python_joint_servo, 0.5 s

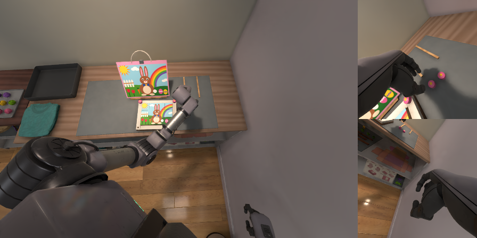R joints -51 52 133 29 -35 4, 259 -330 95, 0 0 -100, 85 52 1, 13, tips 16 27 109, 23 66 109, 5 44 74, -11 40 66, -27 38 59. L joints 15 -4 84 -22 -66 30, 564 289 79, 0 0 -100, -89 -46 0, 34, tips 15 -23 124, 23 -71 126, 5 -71 126, -11 -40 66, -27 -38 59. Torso joints 600. Base. Head 41 69. Camera 202 37 828, 27 24 -93, 66 -75 0
right.servo_j([-0.887, 0.910, 2.314, 0.504, -0.607, 0.077])
right.gripper.move(0.013)
right.move_thumb(0.016, 0.027, 0.109)
right.move_index(0.023, 0.066, 0.109)
right.move_middle(0.005, 0.044, 0.074)
right.move_ring(-0.011, 0.040, 0.066)
right.move_little(-0.027, 0.038, 0.059)
left.servo_j([0.260, -0.070, 1.463, -0.378, -1.157, 0.529])
left.gripper.move(0.034)
left.move_thumb(0.015, -0.023, 0.124)
left.move_index(0.023, -0.071, 0.126)
left.move_middle(0.005, -0.071, 0.126)
left.move_ring(-0.011, -0.040, 0.066)
left.move_little(-0.027, -0.038, 0.059)
torso.move(0.600)
base.move(0.000, 0.000, 0.000)
head.move(0.720, 1.199)

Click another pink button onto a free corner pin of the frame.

right.servo_j([-0.888, 0.912, 2.314, 0.503, -0.605, 0.079])
right.move_middle(0.005, 0.044, 0.073)
left.servo_j([0.253, -0.081, 1.421, -0.402, -1.114, 0.556])
left.gripper.move(0.033)
left.move_thumb(0.015, -0.022, 0.124)
left.move_index(0.023, -0.072, 0.126)
left.move_middle(0.005, -0.072, 0.126)
left.move_ring(-0.012, -0.040, 0.066)
head.move(0.718, 1.199)
